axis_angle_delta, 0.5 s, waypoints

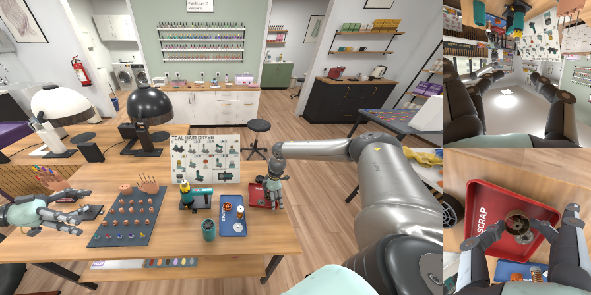R 488 -473 32, -2 0 -100, -100 8 2, 35, tips 0 -27 144, 23 84 143, 0 26 146, -23 78 145. L 583 265 294, 17 -92 -35, 98 18 0, 44, tips 0 31 145, 23 -101 131, 0 -30 147, -23 -101 131. Base. Head -24 36. Camera 135 -35 728, 74 -32 -59, -40 -92 0

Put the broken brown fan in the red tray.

right position: 0.0 0.1 -1.1; rotation: 0.02 -1.00 0.02 0.1; gripper: 2.0; thumb: 0.0 2.4 -0.9; index: 0.0 0.2 -0.1; middle: 0.0 -3.7 -1.7; ring: 0.0 0.0 0.0
left position: 0.0 0.0 0.0; rotation: -0.99 -0.14 0.05 0.1; gripper: 4.4; thumb: 0.0 0.0 0.0; index: 0.0 -0.2 -0.2; middle: 0.0 0.0 0.0; ring: 0.0 -0.2 -0.2
base: 0.0 0.0 0.0
head: 0.2 0.0
